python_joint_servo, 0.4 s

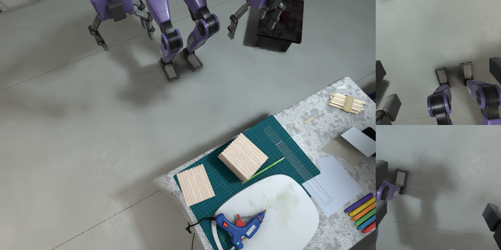R joints -8 86 47 144 88 -90 49, 360 -330 212, 0 0 -100, 0 -100 0, 128. L joints 104 60 -61 127 81 -96 90, 486 47 190, 0 0 -100, 0 -100 0, 128. Torso joints 188. Camera 835 -366 638, -30 15 -94, 47 88 -1
right.servo_j([-0.143, 1.501, 0.813, 2.509, 1.533, -1.565, 0.857])
right.gripper.move(0.128)
left.servo_j([1.812, 1.040, -1.071, 2.222, 1.416, -1.680, 1.566])
left.gripper.move(0.128)
torso.move(0.188)

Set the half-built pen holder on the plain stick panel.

right.servo_j([-0.089, 1.473, 0.767, 2.471, 1.493, -1.538, 0.832])
left.servo_j([1.814, 1.040, -1.069, 2.223, 1.419, -1.682, 1.568])
torso.move(0.187)
